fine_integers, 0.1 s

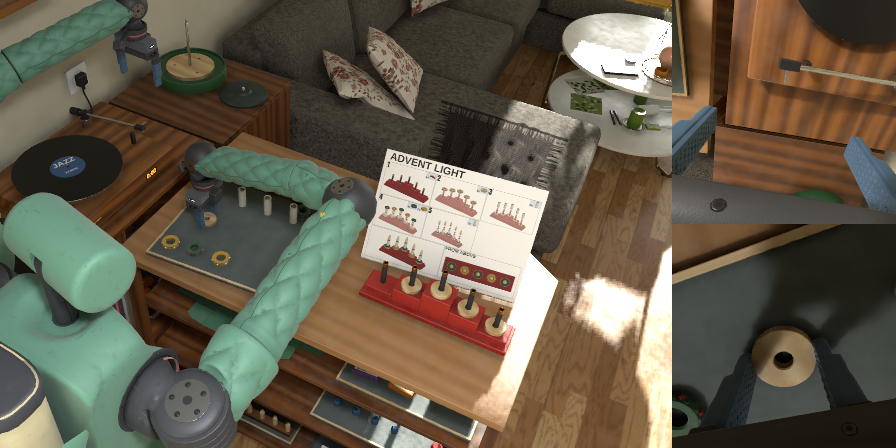R 711 227 22, 0 0 -100, 100 4 0, 49. L 860 545 290, 0 0 -100, 0 100 0, 110. Camera -398 -708 1361, 66 32 -69, 49 -87 6
71060,22671,2250,21797,22577,-6,4929,85955,54535,28966,0,-31389,14,11000

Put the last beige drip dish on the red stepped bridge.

71188,21150,4404,21803,22571,36,4064,85982,54537,28946,4,-31390,-17,11000
